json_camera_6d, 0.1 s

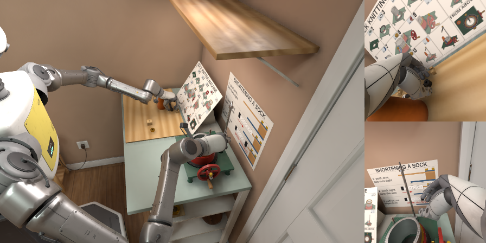R 141 71 901, 15 3 99, 98 -15 -15, 27, tips 15 29 134, 25 72 135, 7 72 136, -11 43 71. L -68 -85 1416, 5 66 75, -94 27 -18, 29, tips 15 -28 134, 26 -73 135, 7 -74 135, -11 -43 71. Base. Camera 898, 4 -75 -66
{"right": {"position": [0.141, 0.071, 0.901], "rotation": [-0.141, -0.989, 0.051, 0.978, -0.147, -0.148], "gripper": 0.027, "thumb": [0.015, 0.029, 0.134], "index": [0.025, 0.072, 0.135], "middle": [0.007, 0.072, 0.136], "ring": [-0.011, 0.043, 0.071]}, "left": {"position": [-0.068, -0.085, 1.416], "rotation": [0.326, 0.696, -0.640, -0.944, 0.275, -0.182], "gripper": 0.029, "thumb": [0.015, -0.028, 0.134], "index": [0.026, -0.073, 0.135], "middle": [0.007, -0.074, 0.135], "ring": [-0.011, -0.043, 0.071]}, "base": [0.000, 0.000, 0.000]}

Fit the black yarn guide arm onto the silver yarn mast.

{"right": {"position": [0.141, 0.072, 0.901], "rotation": [-0.140, -0.989, 0.051, 0.978, -0.147, -0.148], "gripper": 0.027, "thumb": [0.015, 0.029, 0.134], "index": [0.025, 0.072, 0.135], "middle": [0.007, 0.072, 0.136], "ring": [-0.011, 0.043, 0.071]}, "left": {"position": [-0.069, -0.084, 1.418], "rotation": [0.327, 0.697, -0.639, -0.944, 0.275, -0.182], "gripper": 0.029, "thumb": [0.015, -0.028, 0.134], "index": [0.026, -0.073, 0.135], "middle": [0.007, -0.073, 0.135], "ring": [-0.011, -0.044, 0.071]}, "base": [0.000, 0.000, 0.000]}
